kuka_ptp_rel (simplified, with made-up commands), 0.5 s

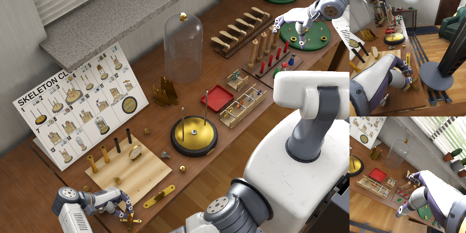R joints -7 67 52 126 80 -104 17, 371 -455 384, 0 0 -100, 100 0 0, 96, tips 15 -12 123, 21 106 124, 4 106 125, -13 107 122, -28 104 102. L joints 40 58 -56 77 120 -88 -62, 408 312 81, -55 -16 -82, -19 98 -7, 4, tips 15 -37 124, 24 -56 126, 6 -57 126, -10 -40 62, -21 -40 56. Torso joints 719. Base. Camera -84 528 1322, 43 -40 -81, -70 -71 -2

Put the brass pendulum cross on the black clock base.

R: PTP_REL {A1 0.00, A2 0.05, A3 -0.06, A4 -0.01, A5 0.00, A6 0.05, A7 0.03}
L: PTP_REL {A1 1.00, A2 1.51, A3 1.08, A4 2.67, A5 0.82, A6 -1.01, A7 2.57}
L: GRIP(0.0)
L: SET_thumb({thumb_x 0.6, thumb_y -3.2, thumb_z -1.7})
L: SET_index({index_x -0.5, index_y 1.2, index_z -0.6})
L: SET_middle({middle_x 0.1, middle_y 2.3, middle_z -0.8})
L: SET_ring({ring_x 0.2, ring_y -0.3, ring_z -2.9})
L: SET_little({little_x -0.9, little_y -0.6, little_z -2.4})
